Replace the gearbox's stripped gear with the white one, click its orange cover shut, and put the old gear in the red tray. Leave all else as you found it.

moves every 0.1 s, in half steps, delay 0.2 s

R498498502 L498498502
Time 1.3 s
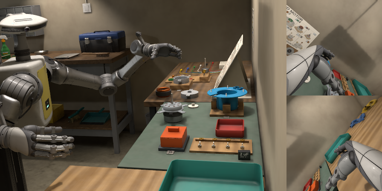C515 R442583482588514545545506411104t509490633i525612635m507613635r489613631e342642516 L525558649507517402400507494103t509510633i525388635m507387635r489387631e444608737

hold
Rr500489501
Rr499455493
Ri501500500r499438468
Rr500449443
Rr500478451
Rr501496475
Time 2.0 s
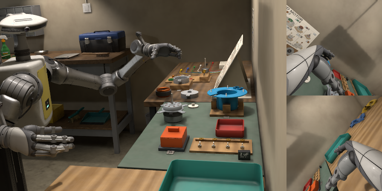C515 R442583482588514545545506411104t509490633i525612635m507613635r488554610e342642516 L525558649507517402400507494103t509510633i525388635m507387635r489387631e444608737

hold
Rt500502501i500499500r501500498
R506496503494500501500t501506501i500496501m500496500 L497502484502502500500t501496501i500504501m500504500r500504500
R520492506488500503500t501509501i500493500m500493500 L498508458508504499500t501495501i500505501m500505500r500505500
R535490509478498504500t502510500i500491500m500490500 L499514428514506499500t501494500i500505500m500505500r500505500
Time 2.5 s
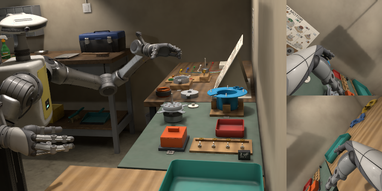C515 R442583482588514545545506411104t509491633i526611635m507612635r489543572e342642516 L525558649507517402400507494103t509510633i525388635m507388635r489387631e444608737

R547490512471498507500i500490500m500490500 L498518407518506500500i500504500m500505500r500505500
R553488513467498509500i500490500m500490500 L497518397518506500500t500497500i500503500m500504500r500504500
R557484515465498509500t500502499i500490500m500490500 L498520395520508500500t500488501i500506501m500505500e543472444
R557484515463498507500t501506500i500490500m500489500 L498520395520508500500t500499500i500500499m500501500e542474436
R559484515463500507500t501509500i500490500m500489500 L498520395520508500500i500499499
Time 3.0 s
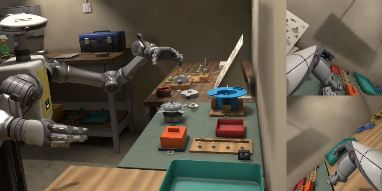C515 R453581485586530541546488412078t511502634i526595636m506597635r489543571e347638508 L525563627501530405400508501089t510502634i525396636m506396635r489395631e452603729

R557484515463500509500t502510500i500495500m500489500 L498520395520508500500
R557484517463498509500t502510500i500495500m500495500 L498520395520508500500
R557486517463498509500t500501500i500498500m500499500e546466456 L496520393520508500500
R559486517463498509500t500512499i499491499m500494499r500501499 L496520393520508500500
R557486517465498509500t500501500i500498500m500498500r500501500 L498520395520506500500
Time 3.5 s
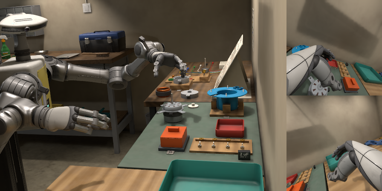C515 R470579488582548530550463422051t513515634i526584636m506582635r489543571e356630496 L525570599493548412401506511088t510501634i525396635m506396635r489395631e462594711

R557486517465498509500t500503500r500500501 L498518395520506500500e521460404
R557486517463500507500t500500501 L498518395520508500500
R559486517463500507500t500501500 L498520393520508498500
R557486517463498509500t500501500 L498526395518506498500
R557486517463498509500 L497532397518506500500
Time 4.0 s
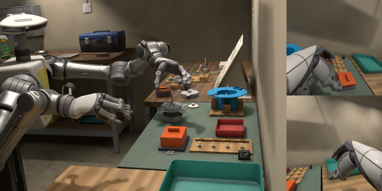C515 R486576491578562512554443438045t513520634i526581636m506581635r489543572e368619485 L525576571486563423402503520088t510501634i525396635m506396635r489396631e469583687

R557486517465498509500 L496548411516506499500
R558488519465498509500e554448477 L496570429512504499500
R558488519463498509500 L498576456508502499500e488502453
R558488519463498507500 L500570480e496498482
R556486519465498507500 L500548496500500498500e498500498
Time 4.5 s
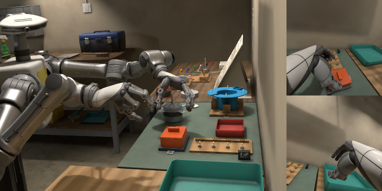C515 R501574494572569492561432460045t514520634i526581636m506581635r489543572e381604477 L524591547482573434403499526088t510501634i525396635m506396635r489396631e467576662

R554488519465498507500 L498522502e500498498
R547490516469498507500 L496506502e501496494
R537492511477498506500 L498498502
R527494509484498505500
R519494508486498503500
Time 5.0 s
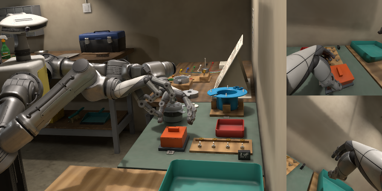C515 R516572498567568471566427483045t514520634i526581636m506581635r489543572e394588473 L525600546483574435403500526088t510501634i525396635m506396635r489396631e467575661

R511494507
R504496504496500500500
hold
hold
hold
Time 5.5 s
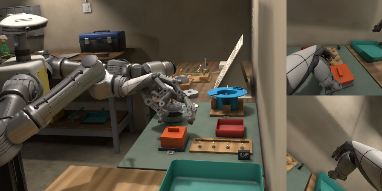C515 R520571498566567466568427490045t514520634i526581636m506581635r489543572e398581473 L525600546483574435403500526088t510501634i525396635m506396635r489396631e467575661

hold
R496496502
R494494503 L494496503
hold
L496496504
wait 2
L493518485e494502481
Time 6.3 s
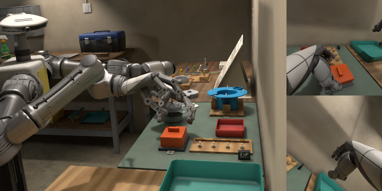C515 R520571499566567466568427490045t514520634i526581636m506581635r489543572e398581473 L524599546483574435403500526088t510501634i525396635m506396635r489396631e467575662

L491538469500502500500e489500465
L491548471e489502469
L493544485500502500500e492506481
L496526498e495506489
L496510502e497502494
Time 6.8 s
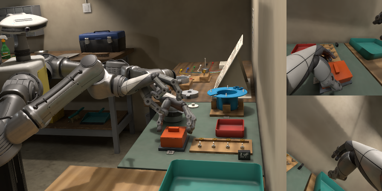C515 R520571498566567466568427490045t514520634i526581636m506581635r489543572e398581473 L523608541482574436404500527088t510501634i525396635m506396635r489396631e466575657

L496502502
hold
hold
hold
Lt500498500i500503500m500502500r500502500
Lt501495500i500506500m500505500r500505500
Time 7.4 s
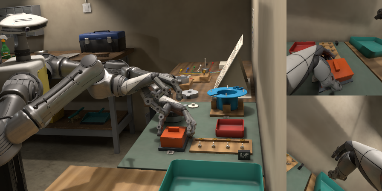C515 R520571499566567466568427490045t514520634i526581636m506581635r489543572e398581473 L523610540481574436404500528088t510501634i525396635m506396635r489396631e466575657

Li500506500m500505500r500505500
Lt501495500i500506500m500505500r500505500
Lt501495500i500507500m500505500r500505500
Lt501495500i500506500m500505500r500505500
Lt501495500i500501500m500505500r500505500
Lt500499500i500502500m500501500r500506500
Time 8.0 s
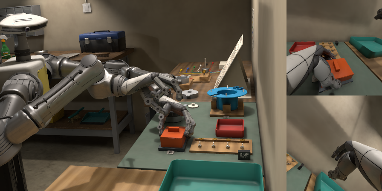C515 R520571499566567466568427490045t514520634i526581636m506581635r489543572e398581473 L523610540481574436404500528073t511494634i525405635m506404635r489403631e466575657

Lt501481499i499512500m500505499r500503500
Lt503462494i499523498m500510498r500505500
L496496502t505448487i498530496m500515498r500507500
L496492502t505450487
L498486502t505449486i498532495m500516498r500508500e499488494
L498480502t505449486e498484496
L496474502t505448485m500516497e498480498
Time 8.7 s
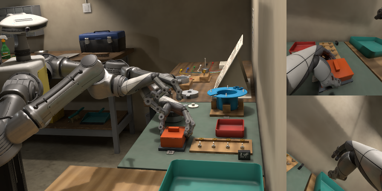C515 R520571499566567466568427490045t514520634i526581636m506581635r489543572e398581473 L523610540481574436404500528067t512491634i525407635m506407635r489407631e466575657

L496476504t505448485i498531495e498482496
L498476504t505448485e501478492
L498472504t505448485e498478498
L498462502t505448485
L496448502t505448485
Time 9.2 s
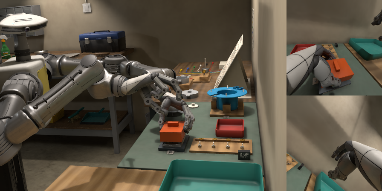C515 R520571499566567466568427490045t514520634i526581636m506581635r489543572e398581473 L523605540481574436404500527067t512491634i525408635m507407635r489407632e466569657

R497498506502500502500 L496434504t505448485
R500502518505500509500 L497414510t505448485
R503506536509500517500 L498400520500496500500t505448485
R503508551512500523500 L498404546500492500500t505448485
R505510557515500530500 L497420574500488500500t505448485
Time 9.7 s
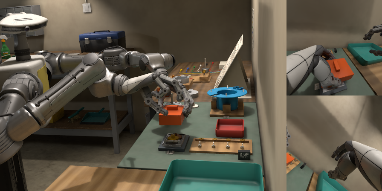C515 R520572501563570468571431488045t514520634i526581636m506581635r489543572e399579473 L523588541482574436404500527067t512491634i525408635m507407635r489407632e466560657

R504512561515500532500e557452513 L497450598500484500500t505448485
R504512561515500532500e565474518 L496476610500482500500t505448485
R505514559517500532500e570500520 L497492616500482500500t505448485
R505514557517500532500e576516525 L497496616500480500500t505448485e495476604
R507516559517498530500 L497498616500480500500t504448485
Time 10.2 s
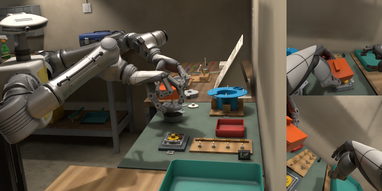C515 R521577516542588478586454480045t514520634i526581636m506581635r489543572e413566475 L523574563491574433401500513067t512491634i525408635m507407635r489407632e468544678

R506522561515498532500 L497502616502480502500t504448485
R506524561515500532500 L497496616502482502500t504448485
R505538559515500530500 L495500616502482500500t504448485
R505558553516500528500 L497500616502480500500t504448485
R504574545512500523500e540550528 L497500616502480502500t504448485
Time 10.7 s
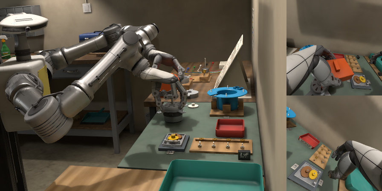C515 R522584532515599492596484475045t514520634i526581636m506581635r489543572e432571483 L524573593503574432400500495067t512491634i525408635m507407635r489407632e464537704

R503574528507500515500 L497500616502480502500t504448485
R501564514503500506500 L497500616502480500500t504448485
R497536506 L495498616500480500500t504448485
R496510502 L496500614500480502500t504448485
L498500614500480502500t504448485
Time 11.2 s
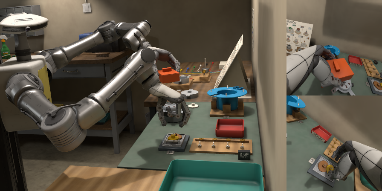C515 R523602540499600500597500475045t514520634i526581636m506581635r489543572e440580489 L524573623516574435403501477067t512491634i525408635m507407635r489407632e455534727

L499500616502480500500t504448485e450498564
L500498614502480500500t504448485e448496560
L498498612502480500500t504448485e449500556
L498498612500480500500t504448485e449502552
L498498610500482500500t504448485
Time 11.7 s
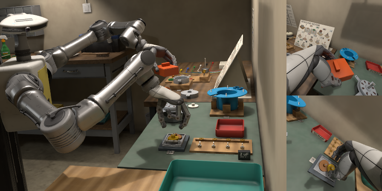C515 R523602540500600500597500475045t514520634i526581636m506581635r489543572e440581488 L525573653528574439409500459067t512491634i525408635m507407635r489407632e441533745

L497498596500484502500t504448485
L497500576502486502500t504448486
L499498556502490500500t504448486
L498498540500494500500t504448485
L498498522500496500500t504448485
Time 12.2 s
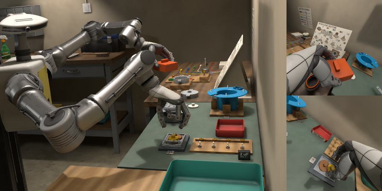C515 R522602540500600500597500475045t514520634i526581636m506581635r489543572e440581488 L525573678536574444416500446067t512491634i525408635m507407635r489407632e428534758

Lt504448485
L498498500t504448485
Lt504448486
Lt504448486
Lt504448485
Lt504448485
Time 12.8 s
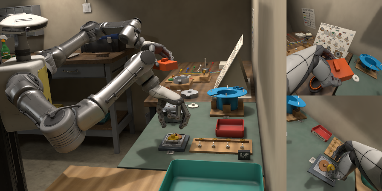C515 R522602540500600500597500475045t514520634i526581636m506581635r489543572e440581488 L525573682537574445417500444067t512491634i525408635m507407635r489407632e425534760

L498498500t504448486
Lt504448486
Lt504448486
Lt504448485
Lt504448486
R497504492 Lt504448486
R494514477 Lt504448486
R492524475 Lt504448486
R495532486 L496498500t504448485
R496532496 Lt504448485
R498528502 Lt504448486
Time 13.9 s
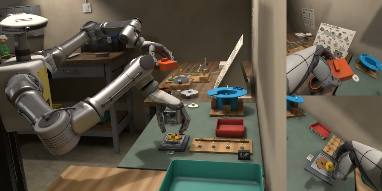C515 R522606536500600500597500475045t514520634i526581636m506581635r489543572e436582486 L525573682537574445417500444067t512491634i525408635m507407635r489407632e426534759

R498518502 Lt504448486
R498512502 Lt504448486
R498506500 Lt504448485
Re504512504 Lt503448485
Lt503448486
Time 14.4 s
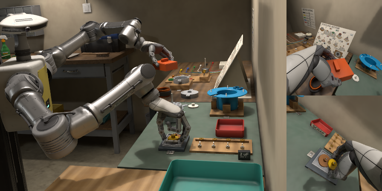C515 R522612536500600500597500475045t514520634i526581636m506581635r489543572e434584486 L525573682537574445417500444067t512491634i525408635m507407635r489407632e426534760

R498500502 Lt503448486
Lt503448485
Lt503448485
Lt503448485
Rt501504500i500496500m500497500 Lt503448485
Rt501505500i500495500m500495500 Lt503448485m499515498r501507499
Rt501505500i500494500m500495500 Lt503448485
R498498502t501505500i500494500m500495500 Lt503448486
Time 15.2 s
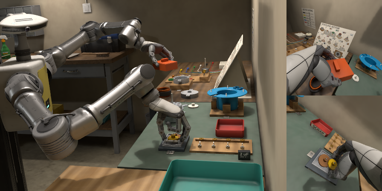C515 R522612536500600500597500474043t514521634i526581636m506580635r489543572e434585486 L525573682537574445417500444067t512491634i525408635m507407635r489407632e426534759

Rt501505500i500495500m500495500 Lt503448486
Rt501506500i500499500m501500500 Lt503448485
Rt501507500 Lt503448485
Rt501508499 Lt503448485
Rt502509499 Lt503448485r500508500
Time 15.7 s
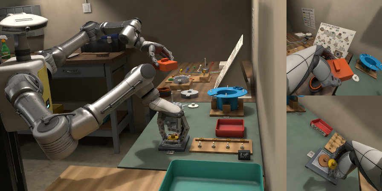C515 R522612536500600500597500475035t514523635i526574636m507575636r489543572e435585486 L525573682537574445417500444067t512491634i525408635m506407635r489407631e426534759

Rt501508499 Lt503448485
Rt500505499i499495499m499496499r500500499 Lt503448485
R498498500t501508498i499493498m499495498r500500497 Lt503448485
R498494500t501508498 Lt503448485
R498488500t501509498i499495499r500500497 Lt503448485
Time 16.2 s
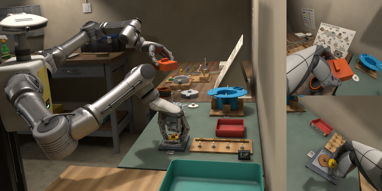C515 R522612536500600500597500475032t515527635i526575636m507576636r489543572e435585486 L525573682537574445417500444067t512491634i525408635m506407635r489407631e426534759

R498480502t501509498r500500497 Lt503448485
R498474502t500509498r500500497 Lt503448485
R498470502t500509498m500497500r500500497 Lt503448485
R498470500t500509498r500501497 Lt503448485
R503470510t500509498r500501497 Lt503448485
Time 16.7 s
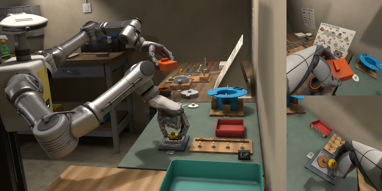C515 R522609536500600500597500475031t515527634i525575636m506575635r489544566e435584486 L525573682537574445417500444067t512491634i525408635m506407635r489407631e426534760

R511472529t500508498 Lt503448485
R521480556t500508499r500501498 Lt503448485
R533490579t500508499e575514557 Lt503448485
R538496592t499509498e580520568 Lt503448485
R539500598t499509498i500495499r500501500e579518576 Lt503448485
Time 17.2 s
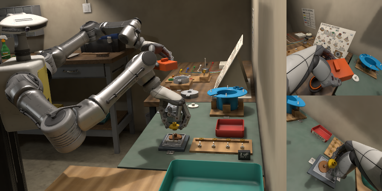C515 R524602542500600500597500474031t515527634i525575636m506575636r489545562e442581490 L525573682537574445417500444067t512491634i525408635m506407635r489407631e426534759

R538514592t499509498 Lt503448486
R533540581t499508498 Lt503448486
R523556558t499508498 Lt503448485
R511560531t499508498 Lt503448485
R503546510t499508498 Lt503448485
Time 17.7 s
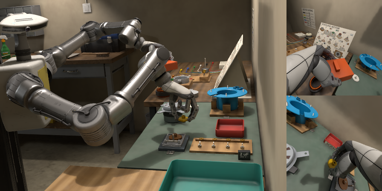C515 R535606566499600500597500474031t515527634i526575636m506575636r489546562e460586507 L525573682537574445417500444067t512491634i525408635m506407635r489407631e426534759

R498526502t499508499 Lt503448486
R498508500t499508499 Lt502448486
Rt499509498 Lt502448485
Rt499509498m501497499 Lt502448485
Rt499509498 Lt502448485
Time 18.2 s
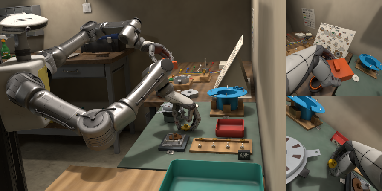C515 R537616570500600500597500475031t515527635i526574636m506575636r489546562e461591510 L525573682537574445417500444067t512491634i525408635m506407635r489407631e425534760

Rt498508498 Lt502448486
Rt498508498 Lt502448486
Rt498509498 L498498500t502448485
R498500498t498509498 Lt502448485
Rt498509498 Lt502448486
Rt498509498 Lt502448486
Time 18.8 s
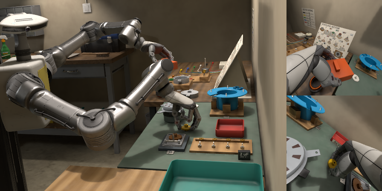C515 R537616570500600500597500475031t515527634i526574636m507575636r489546562e461591510 L525573682537574445417500444067t512491634i525408635m506407635r489407631e426534760

Rt498509498 Lt502448486
Rt498509498 Lt502448485
Rt499506499i499496499 Lt502448485
Rt500502500i500499500m500499500 Lt502448486m500516498
Rt500499500i500501500m500501500 Lt502448486
Lt502448485
Ri500501500m500501500 Lt502448485r500507499
Rt500499500i500501500m500501500 Lt502448485
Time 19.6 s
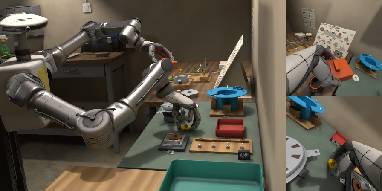C515 R537616570500600500597500475033t514526635i526575636m507575636r489546562e461591510 L525573682537574444417500444067t512491634i525408635m507407636r489407631e426534760

Rt500497500i500503500m500503500 Lt502448485
Rt499496500i500504500m500504500 Lt502448485
Rt500497500m500502500r500499503 Lt502448485r500508500
R498498500t500499500i500501500r500499505 Lt502448485
R498496500i499500500r500498507e503508506 Lt502448485
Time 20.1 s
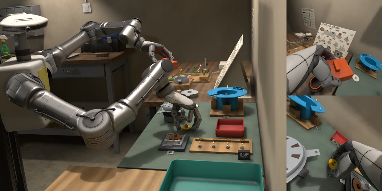C515 R537617570500600500597500475041t514522634i526579636m507579636r489546562e460591510 L525573682537574445417500444067t512491634i525408635m507407636r489407631e426534760

R498484500m499500500 Lt502448485
R498470500r500499504 Lt502448485
R495452493 Lt502448485
R489444485 Lt502448485
R478446458 Lt502448485
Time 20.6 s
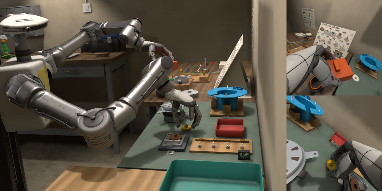C515 R537613570500600500597500475042t514522634i525580636m507579636r489544570e461590510 L525573682537574445417500444067t512491634i525408635m507407636r489407631e426534759

R464456430e462480452 Lt502448485
R456472412e443488439 Lt502448485
R454490409e434492436 Lt502448485
R461502422e437496444 Lt502448485
R469508441 Lt502448485
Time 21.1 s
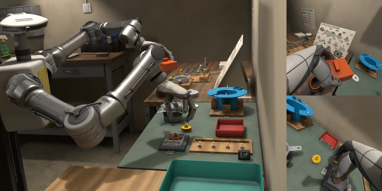C515 R529602554501600500597499475042t514522634i525580636m507579636r489544571e454584500 L525573682537574444417500444067t512491634i525408635m507407636r489407631e426534760

R483506468 Lt502448485i499531495
R493500489 Lt502448485
Lt502448485
Lt502448485
R498500502t500503500i500498500m500498500 Lt502448485
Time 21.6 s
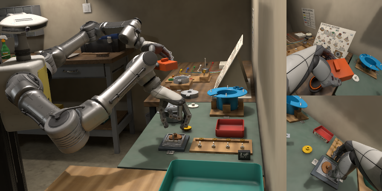C515 R524603543500600500597500475042t514522634i525580636m506579636r489544571e442583490 L525573682537574445417500444067t512491634i526408635m507407636r489407631e426534760

R498506502t501506500i500494500m500494500 Lt502448485
R498514502i500491500m500491500 Lt502448485
R498518502t501505500i500494500m500494500 Lt502448485
R498518502t501505500i500494500m500495500 Lt502448485
R498518502t501505500 Lt502448485
R498518502t500503499i500497499m500497499 Lt502448485
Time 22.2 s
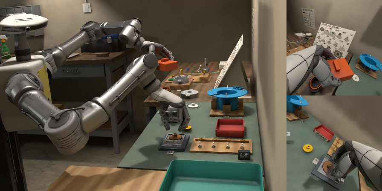C515 R524606544500600500597500475027t515528634i525571636m506571636r489544571e442584490 L525573682537574445417500444067t512491634i526408635m507407636r489407631e426534759

R498514502t501511497i499494498m500494498r500500498 Lt502448485
R498510502t500501500i500501500m501500500r500500501 Lt502448485
R498508502i500502501m500502501r500500501 Lt502448485
R498508502i501503501 Lt502448485
Lt502448485
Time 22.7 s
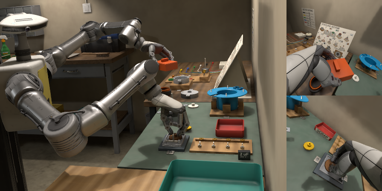C515 R524611544500600500597500475012t516537633i525565635m507566634r489544570e441586490 L525573682537574445417500444067t512491634i526408635m507407636r489407631e426534759

Lt502448485
Rt500499500 Lt503448485
Lt503448485
Lt503448485
Rt500498501 Lt503448485
Rt500500501i500498500m500498500 Lt503448485
Rt501504500i500495500m500495500 Lt503448485
Rt501505500i500495500m500495500 Lt503448485
R498500500t501505500i500495500m500494500 Lt503448485
Rt501505500i500495500m500494500 Lt503448485
